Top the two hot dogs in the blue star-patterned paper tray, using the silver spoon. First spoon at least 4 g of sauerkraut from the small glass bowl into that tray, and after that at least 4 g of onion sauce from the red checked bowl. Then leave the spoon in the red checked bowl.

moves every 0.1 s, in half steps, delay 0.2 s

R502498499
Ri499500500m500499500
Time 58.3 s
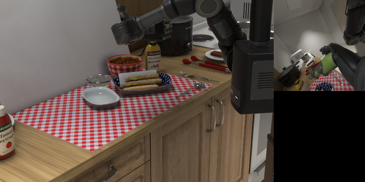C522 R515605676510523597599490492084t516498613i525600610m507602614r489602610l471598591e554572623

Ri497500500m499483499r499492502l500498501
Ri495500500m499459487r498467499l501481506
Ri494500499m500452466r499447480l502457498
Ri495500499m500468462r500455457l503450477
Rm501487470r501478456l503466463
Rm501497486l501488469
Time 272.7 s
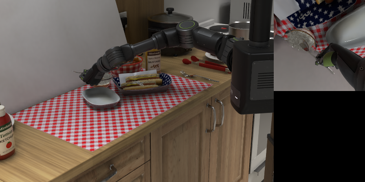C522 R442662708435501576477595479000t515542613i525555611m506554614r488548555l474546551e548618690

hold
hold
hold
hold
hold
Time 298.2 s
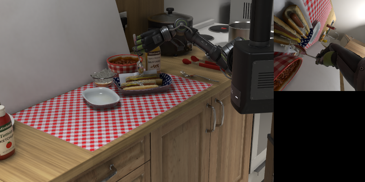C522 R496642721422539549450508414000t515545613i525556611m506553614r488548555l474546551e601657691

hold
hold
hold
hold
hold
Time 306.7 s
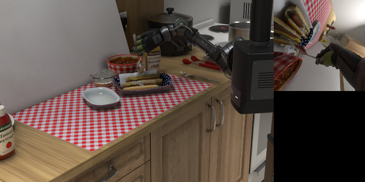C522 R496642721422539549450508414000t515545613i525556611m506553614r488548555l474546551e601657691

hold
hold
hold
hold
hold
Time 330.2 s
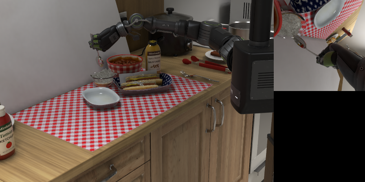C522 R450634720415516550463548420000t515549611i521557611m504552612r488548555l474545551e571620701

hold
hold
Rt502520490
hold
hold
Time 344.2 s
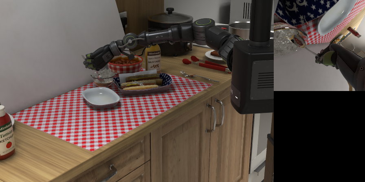C522 R443654714419520555459548422000t519548612i526557611m507552613r488548555l474545551e565618699

R499516493525498486500
R501516494520498487500
R502516496517498489500
R503514498515498491500
R504510499514498492500
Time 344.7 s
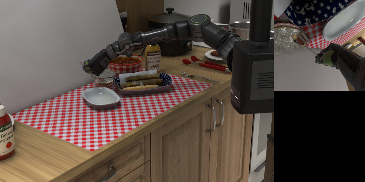C522 R443658712421519558468568434000t519548612i526557611m507552613r488548555l474545551e560614697

R503506500509500493500
R502502499505500496500e497504500
hold
hold
hold
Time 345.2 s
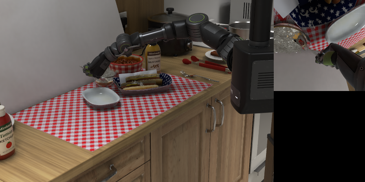C522 R443660712422519559473575440000t519548612i526557611m507552613r488548555l474545551e558613696

hold
hold
hold
hold
hold
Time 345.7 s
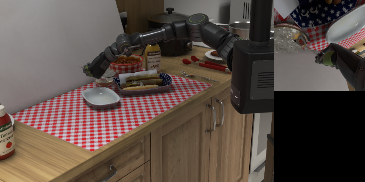C522 R443660712421519559473575440000t519548612i526557611m507552613r488548555l474545551e558613696

hold
hold
hold
hold
hold
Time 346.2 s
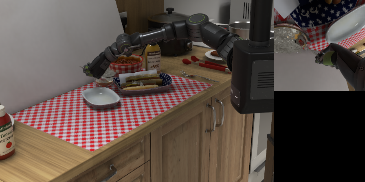C522 R443660712421519559473575440000t519548612i526557611m507552613r488548555l474545551e558613696

hold
hold
Rt503516493i499494498m498494497
hold
hold
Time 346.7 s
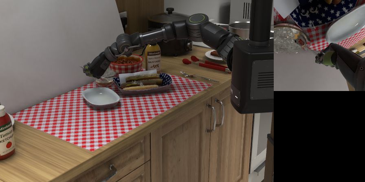C522 R443660712421519559473575440000t519548612i526557611m507552613r488548555l474545551e558613696

Rm501496498
hold
hold
Rm499494497
hold
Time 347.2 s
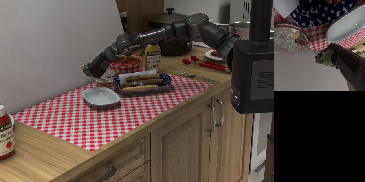C522 R443660712421519559473575440000t518549612i526557611m507552613r488548555l474545551e558613696

hold
hold
Rm501496497
hold
hold
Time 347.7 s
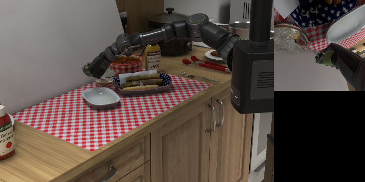C522 R443660712421519559473575440000t518549612i526557611m505552613r488548555l474545551e558613696

Rm499494497
hold
hold
Rm500495498
hold
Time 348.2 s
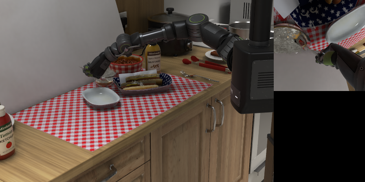C522 R443660712421519559473575439000t518549612i527558612m506552613r488548555l474545551e558613696

Rm500496498
hold
hold
hold
hold
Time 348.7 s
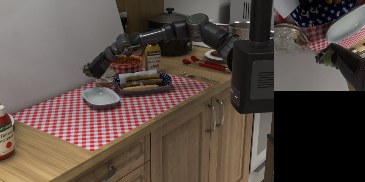C522 R443660712421519559473575440000t518549612i527558612m506552613r488548555l474545551e558613696

hold
hold
hold
R493500508497502492500
R485502514494504482500
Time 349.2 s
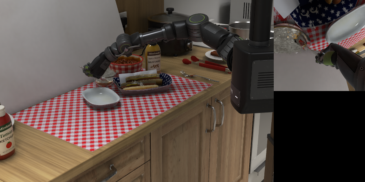C522 R443660712421519559473575440000t518549612i527558612m506552613r488548555l474545551e558613696

R480506513496502478500
R482508509498500478500
R486508505504496482500m500495498
R491506502509494485500
R496506495519494488500
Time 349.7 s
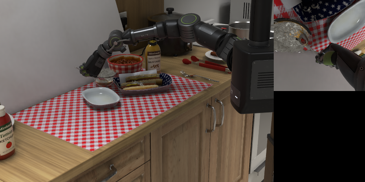C522 R439662716426532559484577438000t518549611i527558612m506552613r488548555l474545551e550612691

R498506491525494490500
R502506486531494494500
R503504485533494497500
R507502482534494499500
R507500482535494496500
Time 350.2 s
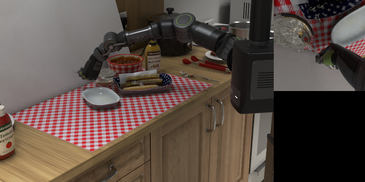C522 R438664714426527561494588454000t518549611i527558612m506552613r488548555l474545551e545610686

R507502482534496491500
R505502484535496486500
R503498485533498484500
R503492488531498484500
R503486490528498484500
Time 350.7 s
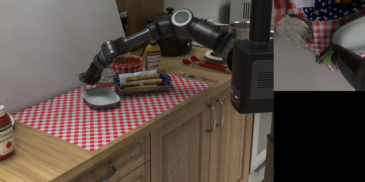C522 R439665710424514564503598482000t519549612i527559612m506551613r488548555l474545551e542606682

R499482493525498483500t501514494
R501486494
R502492496506500495500
Rt501514494
Rm500497499
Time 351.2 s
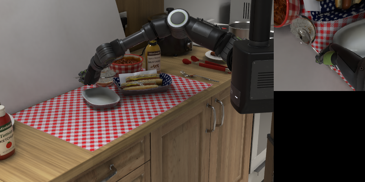C522 R438662709425510565514599501000t518549612i527558612m506551613r488548555l474545551e538604676

hold
Rm500497498
hold
hold
hold
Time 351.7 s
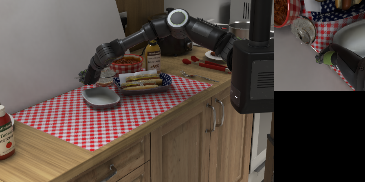C522 R439662709425510565515599502000t518550612i527558612m506551613r488548555l474545551e537604676

hold
hold
hold
hold
hold
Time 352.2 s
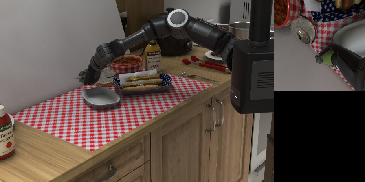C522 R438662709425510565515599502000t518550611i527559612m506552613r488548555l474545551e537604676

hold
hold
hold
hold
hold
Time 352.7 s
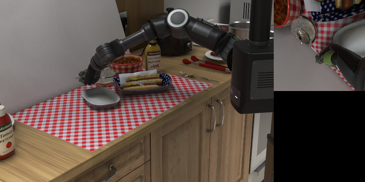C522 R439662709425510565515599502000t518550611i527559612m506552613r488548555l474545551e537604676

hold
hold
hold
Ri498492498m500497499
hold
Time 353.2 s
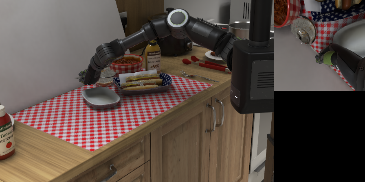C522 R439662709425510565515599502000t518550611i527559612m506552613r488548555l474545551e537604676

hold
hold
hold
hold
hold
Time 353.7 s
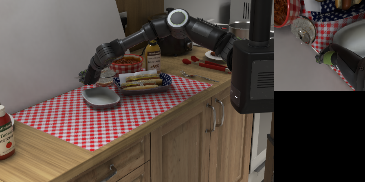C522 R439662709425510565515599502000t518550611i527559612m506552613r488548555l474545551e537604676

hold
hold
hold
Ri497491497
hold
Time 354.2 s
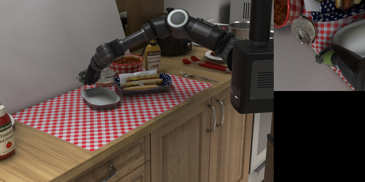C522 R439662709425510565515599502000t518550611i527559612m506552613r488548555l474545551e537604676

hold
Rt501513494
hold
hold
hold
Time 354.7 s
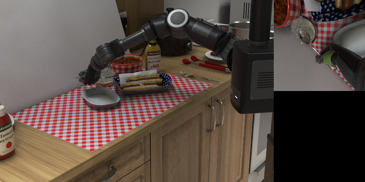C522 R439662709425510565515599502000t518550611i526559612m506552613r488548555l474545551e537604676

hold
hold
hold
R516488478498494491500
R528480458497488480500
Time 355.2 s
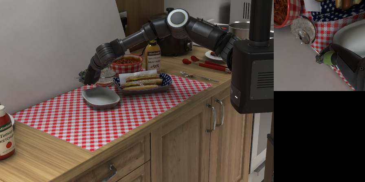C522 R439662709425510565515599502000t518551611i526559612m506552613r488548555l474545551e537604676

R542474447496486478500
R551476448494486482500
R563480454490486490500
R575484462488486497500
R579484472485488504500
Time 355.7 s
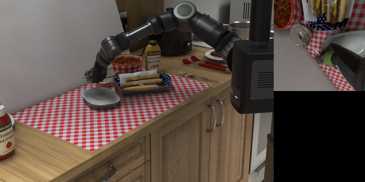C522 R447658698421523557528596500000t518551611i526559612m506552613r488548555l474545551e543598680

R578482477483492508500
R565482483483494508500
R550484489485496507500t500512494e565558548
R540488489485496507500e554588544
R537488489485498507500
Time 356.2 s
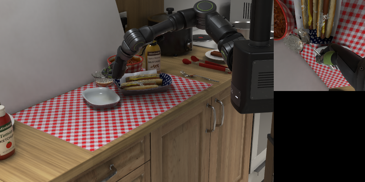C522 R465654692415526546524596489000t518551611i526559612m506552613r488548555l474545551e564600694

R538480493480500510500t501512495m500495498
R541472501474502515500e538668501
R533468510469504519500m499496498e534620489
R518470517468506520500t501513494e530566490
R509472518468506520500e527540492
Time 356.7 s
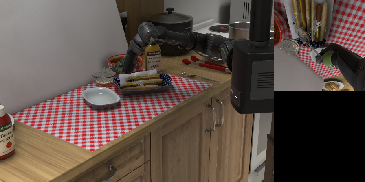C522 R474649691412526539515595471000t518550611i526559612m507551613r488548555l474545551e575633701

R509472521468508520500m500497498e527532492
R510474523468508520500e524526492
R511474524468506520500e525528490
R512478526468506520500e525524490
R514480527466506519500i498490497e525522490
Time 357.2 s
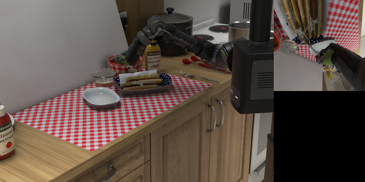C522 R477643697410521537497583444000t518551611i526559612m506552613r488548555l474545551e582645699

R512482529466506519500e525520490
R512484529468506520500e525518490
R515486529468506520500e530518490
R516488531468506520500e527516489
R517490532468504520500m500497499e526516488
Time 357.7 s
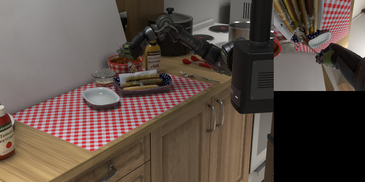C522 R480638704408517536481561423000t518550611i526558612m506552613r488548555l474545551e589651697

R517494532466504519500e526516488
R519498534466506519500t501513494e523516487
R517500532469506519500e519520485
R513500523478504514500
hold
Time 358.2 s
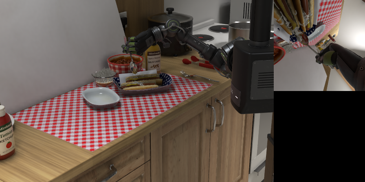C522 R485637713408512536469531410000t518550611i526558612m507552613r488548555l474545551e595655694

hold
hold
hold
hold
hold
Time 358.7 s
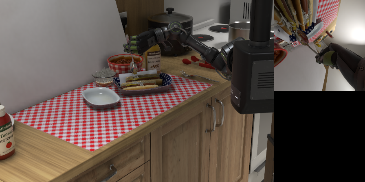C522 R486637715408510537466524409000t518550611i526558612m507552613r488548555l474545551e597657692

R498498497
hold
hold
hold
hold
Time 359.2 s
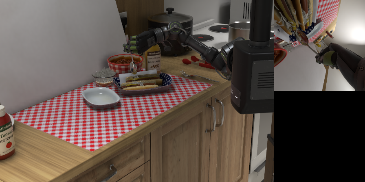C522 R486637715408510537466524409000t518550611i526558612m507552613r488548555l474545551e596657692

hold
hold
hold
hold
hold
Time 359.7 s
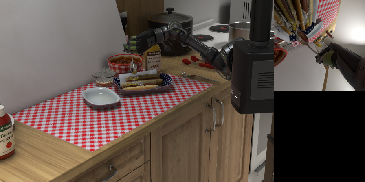C522 R486637715408510537466524409000t518550611i526558612m507552613r488548555l474545551e596657692

hold
hold
hold
hold
hold
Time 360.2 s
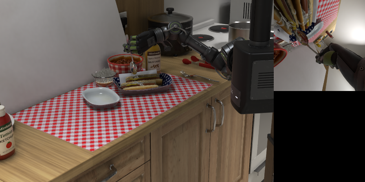C522 R486637715408510537466524409000t518550611i526558612m507552613r488548555l474545551e596657692

hold
hold
hold
hold
hold
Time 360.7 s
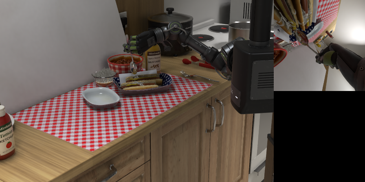C522 R486637715408510537466524409000t518550611i526558612m507552613r488548555l474545551e596657692

hold
hold
hold
hold
hold
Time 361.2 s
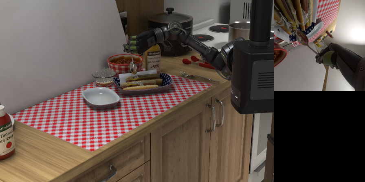C522 R486637715408510537466524409000t518550611i526558612m507552613r488548555l474545551e596657692

hold
hold
Rt500513494m500498499
hold
hold
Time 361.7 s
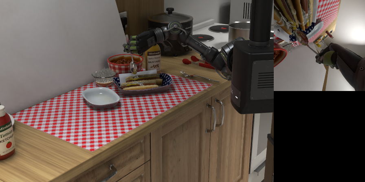C522 R486637715408510537466524409000t518550611i526558612m507552613r488548555l474545551e596657692

hold
hold
hold
hold
hold
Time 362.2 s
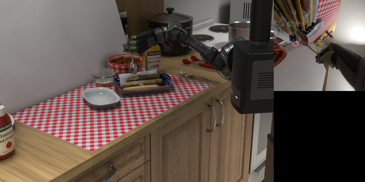C522 R486637715408510537466524409000t518550611i526558612m507552613r488548555l474545551e596657692

hold
hold
hold
hold
hold
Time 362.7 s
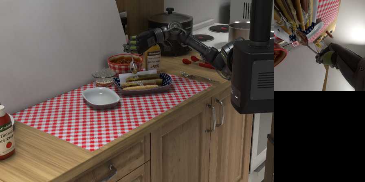C522 R486637715408510537466524409000t518550611i526558612m507552613r488548555l474545551e596657692

hold
hold
hold
hold
hold
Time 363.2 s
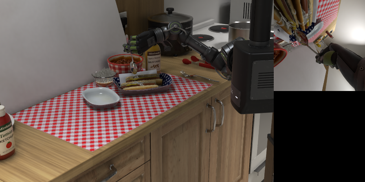C522 R486637715408510537466524409000t518550611i526558612m507552613r488548555l474545551e596657692

hold
hold
hold
hold
hold
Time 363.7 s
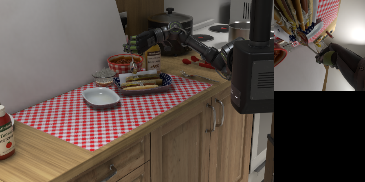C522 R486637715408510537466524409000t518550611i526558612m507552613r488548555l474545551e596657692

hold
hold
Ri498490497
hold
hold
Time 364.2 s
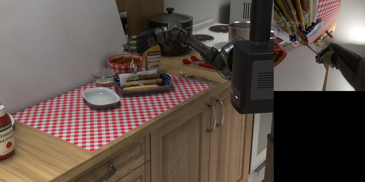C522 R486637715408510537466524409000t518550611i526558612m507552613r488548555l474545551e596657692

hold
hold
hold
hold
hold
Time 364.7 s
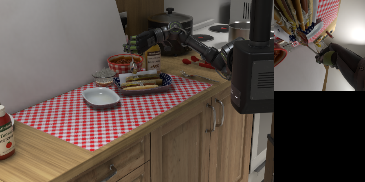C522 R486637715408510537466524409000t518550611i527558612m507552613r488548555l474545551e596657692

hold
hold
hold
hold
hold
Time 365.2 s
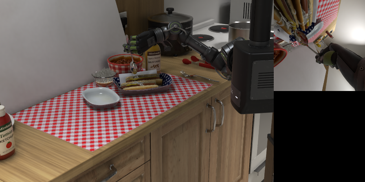C522 R486637715408510537466524409000t518550611i527558612m507552613r488548555l474545551e596657692

hold
hold
hold
Rm499498499
hold
